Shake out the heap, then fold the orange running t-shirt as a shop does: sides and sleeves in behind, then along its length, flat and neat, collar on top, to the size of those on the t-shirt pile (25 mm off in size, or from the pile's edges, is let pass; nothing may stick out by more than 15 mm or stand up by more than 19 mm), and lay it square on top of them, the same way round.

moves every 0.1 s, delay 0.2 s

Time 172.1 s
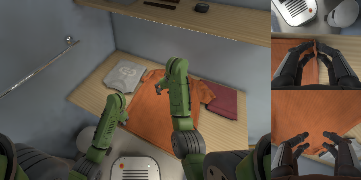C554 R546647359500598521402504483038t518473646i518527646m482527646r482473646e550616275 L480681322501600499411501546000t518503647i518488648m482491648r482507648e454638252 E500554

L505499498500502500500 B502499510
L503499499 B502499508
L502499499500501500500 B502499507
L502500499 B501499505
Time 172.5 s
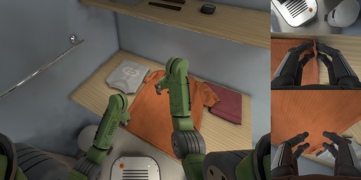C554 R546647359500598521402504483038t518473646i518527646m482527646r482473646e550616275 L482681321500600499413501548000t518503647i518488648m482491648r482507648e454638252 E500554

L502500499
hold
hold
hold
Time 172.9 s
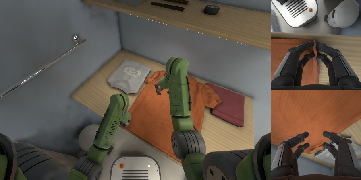C554 R546647359500598521402504483038t518473646i518527646m482527646r482473646e550616275 L483681321500600499413500549000t518503647i518488648m482491648r482507648e454638252 E500554

hold
R499500504501498500500t500497500i500503500m500503500r500497500
R497501509501497499500t500494500i500506500m500506500r500494500
R496502515501495499500m500505500r500495500
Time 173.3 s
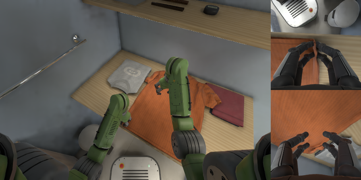C554 R546647359500598521402504482038t518473646i518527646m482527646r482473646e550616275 L483681321500600499413501549000t518503647i518488648m482491648r482507648e454638253 E500554

R494503521502492499500
R493504526503490498500
R492505529504489498500
R491505530504489498500
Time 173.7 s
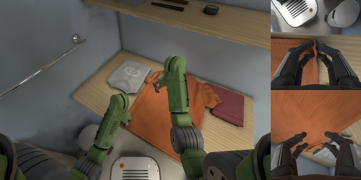C554 R544648367500597523404506473049t518467646i518532646m482532646r482468646e549615282 L483681321500600499413500549000t518503647i518488648m482491648r482507648e454638253 E500554

R491505531504489498500
R492505531504489498500
R492505531504489498500
R492505530504489498500
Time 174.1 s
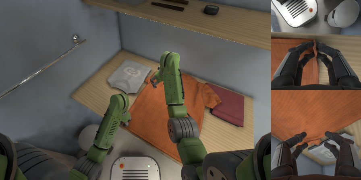C554 R540651380499596527409510459050t518467646i518533646m482533646r482467646e547614292 L483681321500600499413500549000t518503647i518488648m482491648r482507648e454638252 E500554

R492504530504489498500
R492504531504489498500
R491505531504489498500
R491505531504489498500
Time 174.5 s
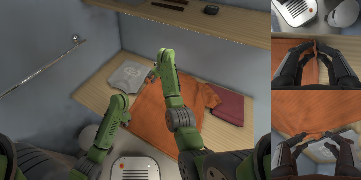C554 R537653394497595531417515446050t518467646i518533646m482533646r482467646e546611301 L483681321500600499413500549000t518504647i518488648m482491648r482507648e454638252 E500554

R492505530504489498500
R493504527504490499500
R494503523504491499500
R496502518503493499500
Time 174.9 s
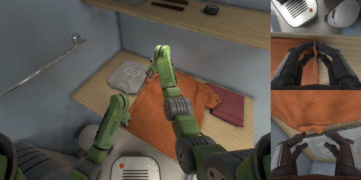C554 R534656407495594534428520434050t518467646i518533646m482533646r482467646e545606310 L483681321500600499413500549000t518504647i518488648m482491648r482507648e454638252 E500554

R497501512502496499500
R498500505
R499500500501499500500
hold
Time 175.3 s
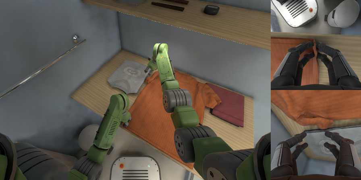C554 R532657414493593536434522429050t518467646i518533646m482533646r482467646e544603315 L483681321500600499413500549000t518504647i518488648m482491648r482507648e454638252 E500554

hold
R501499499501503501500t500502500i500498500m500498500r500502500
R500500499501505501500t500504500i500495500m500495500r500505500
R500501498501508502500t500504500
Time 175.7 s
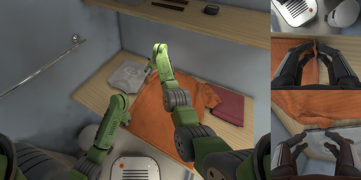C554 R532657414492593537434523428050t518467646i518533646m482533646r482467646e544604314 L483681321500600499413501549000t518504647i518488648m482491648r482507648e454638252 E500554

R500501497500511503500t500504500i500495500m500495500r500505500
R500502496501515504500t500504500i500496500m500496500r500504500
R500502497501516504500t500504499i500494499m500494499r500506499
R500503496501517504500t500515496i500479494m500479494r500521494
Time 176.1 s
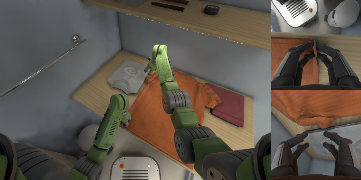C554 R532657414494592538424521438040t518472646i518528646m482527646r482473646e544606313 L483681321500600499413501549000t518504647i518488648m482491648r482507648e454638252 E500554

R500502497501517505500t500502499i500496499m500496499r500504499
R499503496501517505500t500498501i500504501m500504501r500496501
R499502497501517504500m500511503r500489503
R500503496501517504500
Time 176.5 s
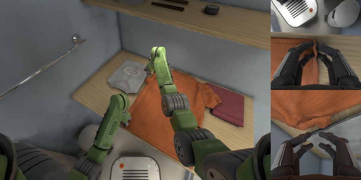C554 R532659413498591541410516460020t518480644i518516644m482516644r482484644e543609311 L483681321500600499413501549000t518504647i518488648m482491648r482507648e454638252 E500554

R500502497501516505500t500499501i500503501
R500502496501516505500
R500502497501517504500
R500502497501517504500
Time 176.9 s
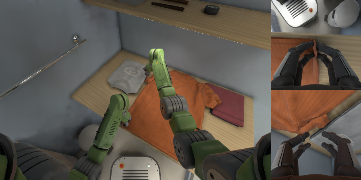C554 R532660412502591542402510483034t518475646i518525646m482525646r482475646e542611310 L483681321500600499413501549000t518504647i518488648m482491648r482507648e454638252 E500554

R499502497502517504500
R500502496502517504500
R500503496501517505500
R500503497501516505500
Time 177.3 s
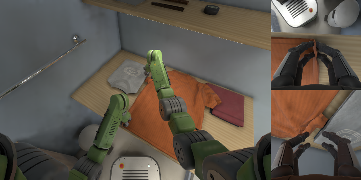C554 R532662411507590543400504509034t518475647i518525647m482525646r482475646e540612308 L483681321500600499413501549000t518504647i518488648m482491648r482507648e454638252 E500554

R500502497501516504500
R500501497501515504500
R500501498501513504500
R500501498501510503500
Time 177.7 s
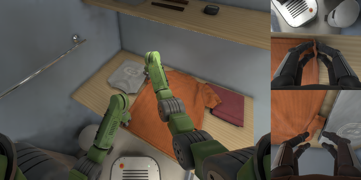C554 R532663410511590541405497532034t518475647i518525647m482525646r482475646e539613308 L483681321500600499413501549000t518504647i518488648m482491648r482507648e454638252 E500554

R500501498500507501500
hold
hold
hold
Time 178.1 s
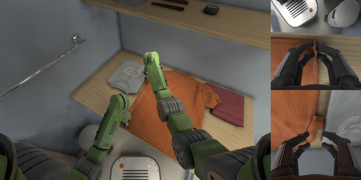C554 R532664410514590540411494545034t518475647i518525647m482525646r482475646e539613309 L483681321500600499413501549000t518504647i518488648m482491648r482507648e454638252 E500554

R500501499500500501500t500501500i500499500
R499503499t500508497i500489497m500490497r500510497
R497505499t500502500i500498500m500499500r500502500
R496507499t500505498i500493498m500493498r500507498
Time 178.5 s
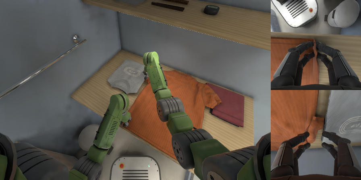C554 R532664410513591540411493545030t518477646i518523646m482523646r482477646e539613309 L483681321500600499413501549000t518504647i518488648m482491648r482507648e454638252 E500554

R496509499t500513496i500483494m500483494r500517494
R497510499t500502500i500497500m500497500r500503500
R498511499t500495503i500507503m500506503r500494503
R499512499t500491503i500512504
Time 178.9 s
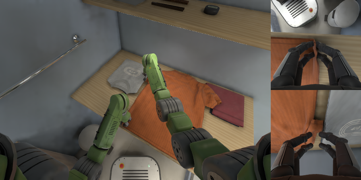C554 R530669410513591540411493545007t518487643i518510642m482511642r482490642e538614309 L483681321500600499413501549000t518504647i518488648m482491648r482507648e454638252 E500554

R499512499
R499512499
R500510499
R500509499
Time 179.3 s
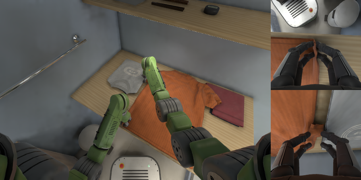C554 R530674410513591540411493545027t518478646i518522646m482522647r482479647e538615309 L483681321500600499413501549000t518504647i518488648m482491648r482507648e454638252 E500554

R500506499
R500504499
hold
R500500499
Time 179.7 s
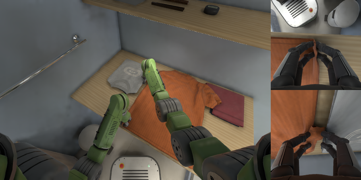C554 R530677410513591540411493545027t518478646i518522646m482522647r482478647e538615309 L483681321500600499413501549000t518504647i518488648m482491648r482507648e454638252 E500554

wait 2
Rm500499500r500501500
Rt500504500i500495500m500495500r500505500
hold
Rt500504500m500495500r500505500
Rt500504500i500495500m500495500r500506500
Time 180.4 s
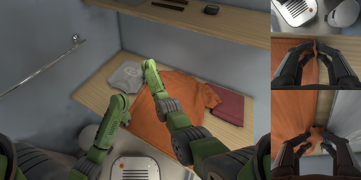C554 R530677410513591540411493545021t518481646i518519646m482519647r482482647e538615309 L483681321500600499413501549000t518504647i518488648m482491648r482507648e454638252 E500554

Rt500504500i500495500m500495500r500505500
Rt500504500m500495500r500506500
Rt500504500i500495500m500494500r500506500
Rt500504500i500495500m500494500r500506500
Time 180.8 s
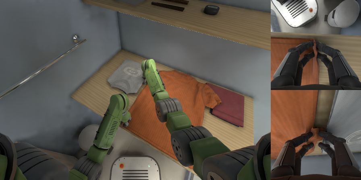C554 R530677410513591540411493545012t518486646i518514647m482513647r482487647e538615309 L483681321500600499413501549000t518504647i518488648m482491648r482507648e454638252 E500554

Rt500504500i500495500m500494500r500506500
Rt500504500i500495500m500494500r500506500
Rt500504500i500495500m500494500r500506500
Rt500505500i500494500m500493499r500507499
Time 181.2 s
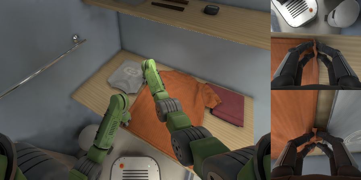C554 R530677410513591540411493545003t518490647i518509647m482507647r482493647e538615309 L483681321500600499413501549000t518504647i518488648m482491648r482507648e454638252 E500554

Rt500506500i500493500
Rt500507499i500492499r500506498
Rt500504498i500493497m500493497r500507497
Rt500519490i500472484m500472484r500528484
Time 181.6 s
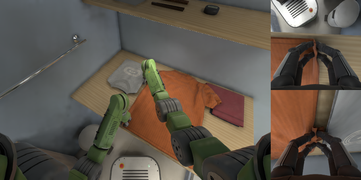C554 R530677410513591540411493545000t518492648i518508649m482505648r482495648e538615309 L483681321500600499413501549000t518504647i518488648m482491648r482507648e454638252 E500554

Rt500531480i500456468m500457468r500543468
Rt500538473i500449455m500450455r500550455
hold
Rm500451456
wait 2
R500497500
R499494501
R498491502
R497489503
R497487504
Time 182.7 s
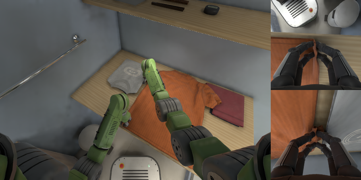C554 R530676411513591540411493545000t518493647i518508648m482505648r482496648e538614310 L483681321500600499413501549000t518504647i518488648m482491648r482507648e454638252 E500554

R497485505
R498484507
R498485507
R499485507501500501500
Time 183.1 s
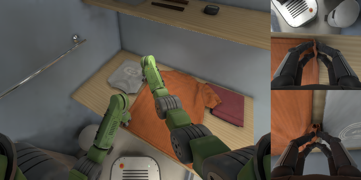C554 R528671413513591540411493545000t518493647i518508648m482505648r482496648e537611313 L483681321500600499413501549000t518504647i518488648m482491648r482507648e454638252 E500554

R499485507
R500485507502500502500
R501486508503499502500
R501486509503499503500
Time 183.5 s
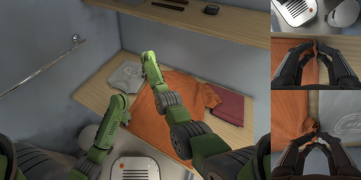C554 R528665417512590541411492545000t518493647i518508648m482505648r482496648e537607315 L483681321500600499413501549000t518504647i518488648m482491648r482507648e454638252 E500554

R501486509503499503500
R502488508
R502490508502500502500
R502492506
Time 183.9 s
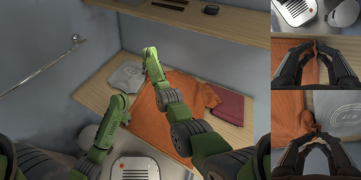C554 R528660421508589545411487543000t518493647i518508648m482505648r482496648e538605317 L483681321500600499413501549000t518504647i518488648m482491648r482507648e454638252 E500554

R501495503501499501500
hold
R500498499501500500500
hold
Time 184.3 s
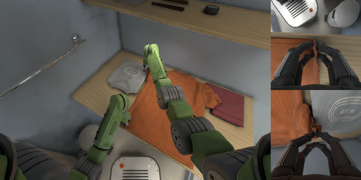C554 R528657423506588546411484542000t518493647i518508649m482505648r482496648e538603318 L483681321500600499413501549000t518504647i518488648m482491648r482507648e454638252 E500554

hold
hold
hold
R501497499 L501495498
R501495499 L503491498
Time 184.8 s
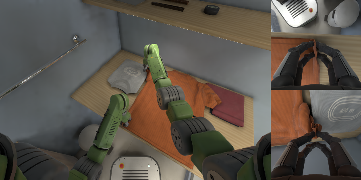C554 R528657423507588547411484542000t518493647i518508649m482505648r482496648e538604318 L483681321500600499413501549000t518504647i518488648m482491648r482507648e454638252 E500554

R502492498499500500500e501492502 L505486497e501499503
R503490497 L506482496500501500500
R505487497 L508478495
R507487496499500500500 L509478494
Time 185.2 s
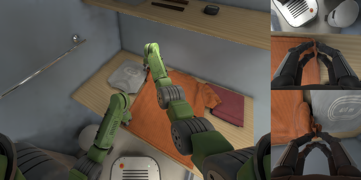C554 R529654423507589546411485542000t518493647i518508649m482505648r482496648e539602318 L485676320500600500413500550000t518504647i518488648m482491648r482507648e455637253 E500554

R509486495 L509480494
R510486495499500500500 L509484494500501500500
R512487493499500500500 L510487493
R514487492498500500500 L510489493
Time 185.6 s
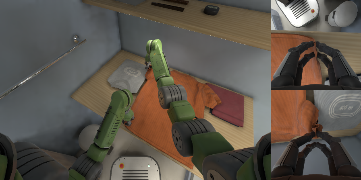C554 R533649422506589545411485543000t518493647i518508648m482505648r482496648e540602318 L489668318500600500414500551000t518503647i518488648m482491648r482507648e455633254 E500554

R517487491 L511491493
R519485491498500500500 L511491494
R521487489 L511492493
R523488488498500500500 L511493492
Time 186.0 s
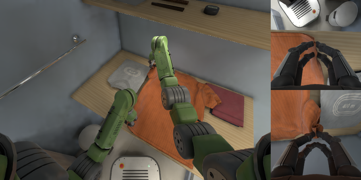C554 R539644419506590543411486543000t518493647i518508648m482505648r482496648e544602316 L493664315500600500414500551000t518503647i518488648m482491648r482507648e456629254 E500554

R523490488 L511495492
R523492488498500500500 L511496492
R522495488 L511497492
R522498489498500500500 L511499492
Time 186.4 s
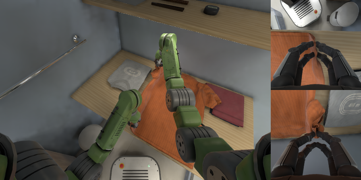C554 R549640414506591541411487543000t518493647i518508648m482505648r482496648e548603314 L498662312500600500414500551000t518503647i518488648m482491648r482507648e456627254 E500554

R521500488498500501500 L511500493
R522500488498500501500 L511500492
R522503487498500501500 L512501492
R522503487498500501500 L512501492
